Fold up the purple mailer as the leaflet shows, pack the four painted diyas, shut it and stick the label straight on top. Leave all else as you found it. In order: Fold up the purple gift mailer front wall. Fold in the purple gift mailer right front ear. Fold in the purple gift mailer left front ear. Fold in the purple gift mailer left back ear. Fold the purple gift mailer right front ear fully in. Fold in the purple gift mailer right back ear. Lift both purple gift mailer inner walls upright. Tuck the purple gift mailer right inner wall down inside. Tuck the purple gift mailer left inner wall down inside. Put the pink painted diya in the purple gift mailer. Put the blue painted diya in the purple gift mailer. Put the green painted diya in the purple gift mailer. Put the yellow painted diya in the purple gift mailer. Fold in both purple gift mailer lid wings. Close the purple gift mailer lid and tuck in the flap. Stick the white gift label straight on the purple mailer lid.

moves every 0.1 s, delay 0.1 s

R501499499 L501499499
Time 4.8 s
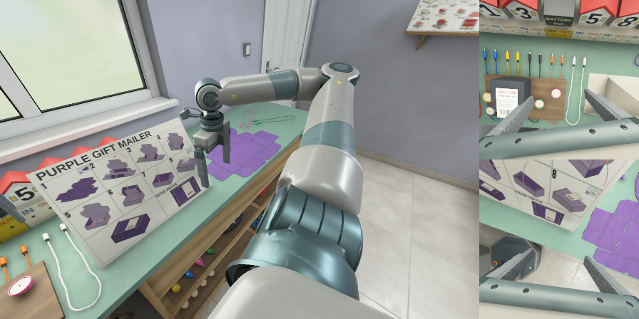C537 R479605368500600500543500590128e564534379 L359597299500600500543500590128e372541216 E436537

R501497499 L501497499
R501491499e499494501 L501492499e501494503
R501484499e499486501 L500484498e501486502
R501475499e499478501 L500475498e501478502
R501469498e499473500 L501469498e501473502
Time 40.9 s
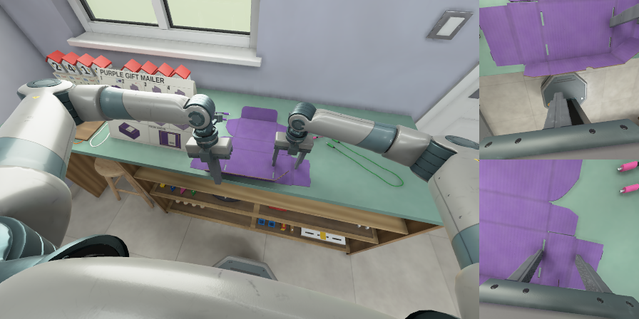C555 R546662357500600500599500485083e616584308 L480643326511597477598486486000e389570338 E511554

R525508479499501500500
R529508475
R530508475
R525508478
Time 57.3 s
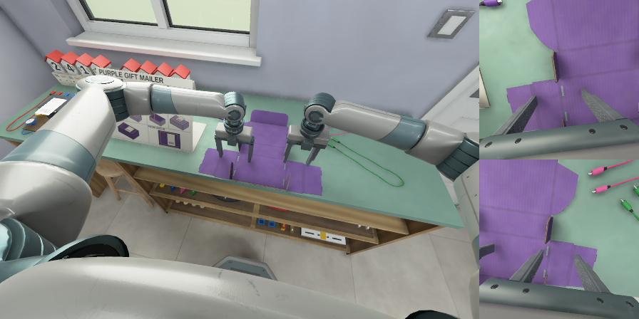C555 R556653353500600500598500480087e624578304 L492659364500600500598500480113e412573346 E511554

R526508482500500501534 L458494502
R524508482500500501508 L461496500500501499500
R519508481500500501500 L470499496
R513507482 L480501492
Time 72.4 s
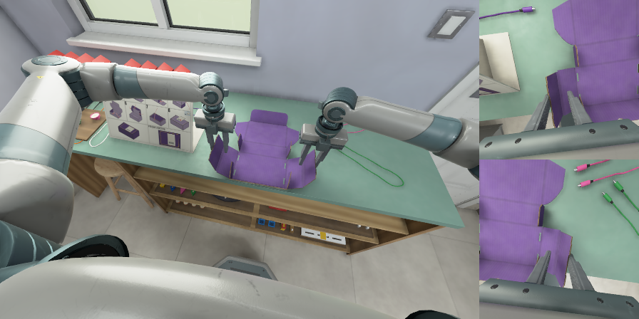C555 R563643346500600500598500480044e633573298 L479643362500600500598500480044e397560343 E511554

R503479497 L497478502e497485500
R504462495501500500497 L495461506499500500500
R497455489503500499500 L502457514495500500500
R486461483506500499494 L513466522489500500496
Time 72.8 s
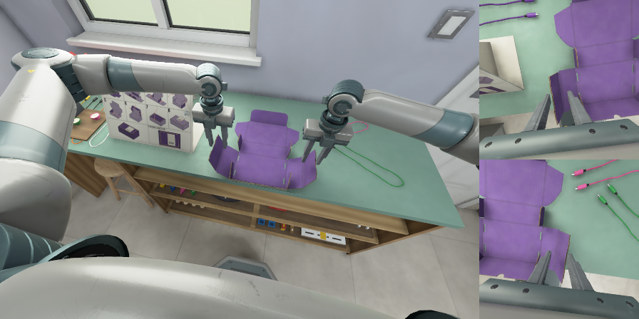C555 R564635345500600501598500480041e634570297 L478635363500600500598499480044e396556343 E511554

R472474478508500498500 L526483531484500500500
R463484475510500498495 L536495537481501500497
R461495475511500498500 L538503537481501500500
R465502476511500498500 L535506534482501500500
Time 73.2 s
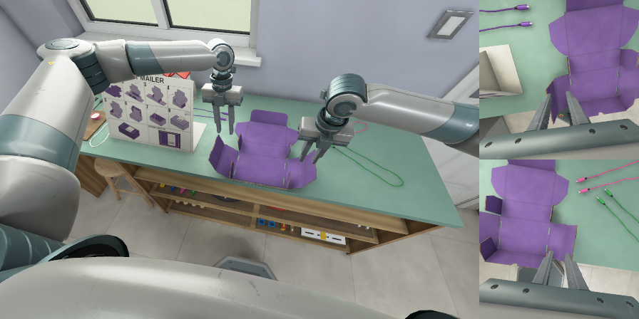C555 R554626338503599511598500480030e633565300 L486629375501598480598496480038e408553348 E511554

R470509479511500498500 L531509529485501500500
R477521482511500498500e482518511 L526518524489501500500
R485531487512500497500 L520528518493500500500
R491533491511500498500 L511533511496500500500
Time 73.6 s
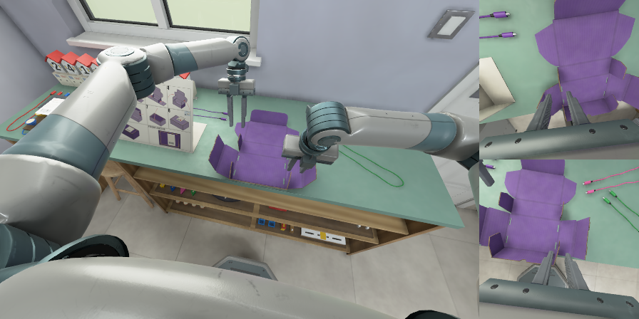C555 R545631331505597525598500480030e625569305 L497633385501593462598491481038e432559352 E511554

R496527494508500499500 L504530504499500500500
R498515496 L500519501
R499506498502500500500
L499502499
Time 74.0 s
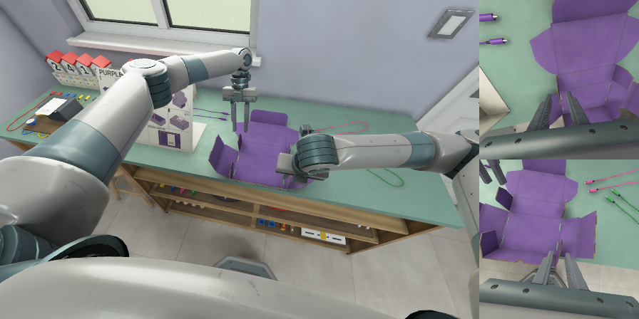C555 R543640329507594533598500480030e623577305 L499643387501592460598491481038e441566352 E511554

hold
hold
R503518505509499497500 L499518491494500503500
R505535510518499495500 L499535484488501506500
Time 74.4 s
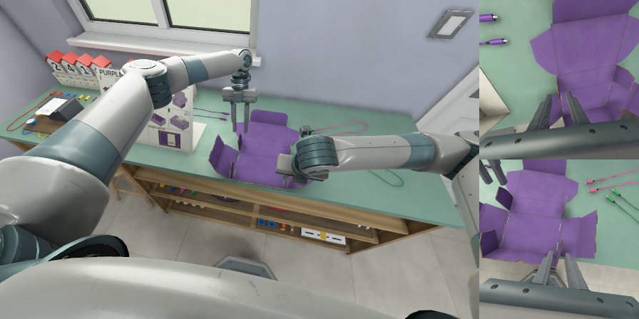C555 R543640329507594534598500480030e623578305 L499643387501592460598491481038e441566352 E511554

R504540510520499495500 L500540481486501506500
R503529507516499497500e496527491 L501528485490501504500
R501514503e498513495 L499513490
R499505500505500499470e499504499 L498505494499501501463
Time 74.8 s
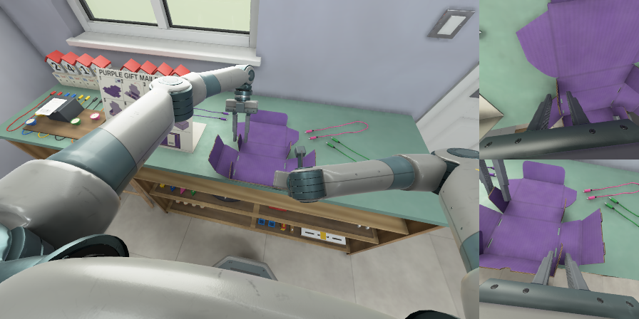C555 R544652333511584553598499481030e621589302 L499656382495585447598494481038e455576349 E511554

R496501501
R495502501 L499500497499500500500
R496502501 L499501498
hold
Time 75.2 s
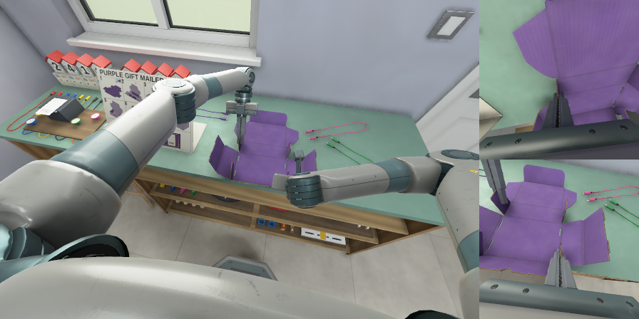C555 R544653333511583555598500481002e620590303 L499656382495584447598494481003e456576349 E511554

hold
R499502501 L499501497501501500500
R501502503498500500500 L501500498506501499500e482493504
R504502505495500501500 L503498498511501498500
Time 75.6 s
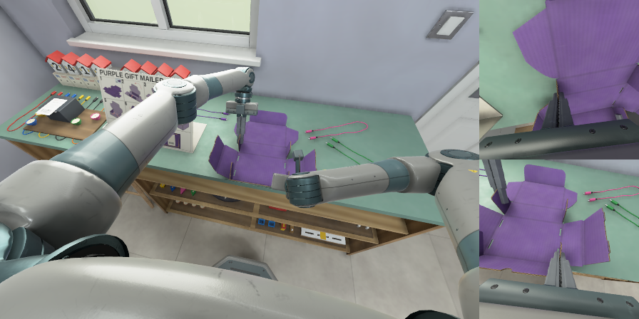C555 R543653334511583554598500481002e620590303 L499656382495585447598494481003e456576349 E511554

R507502508494501501500 L505496499515500497500
R509502509493501501500 L507495499517500496500
R510502511492501501500 L508495500521500496500
R512503513490500501500 L510494499525501495500
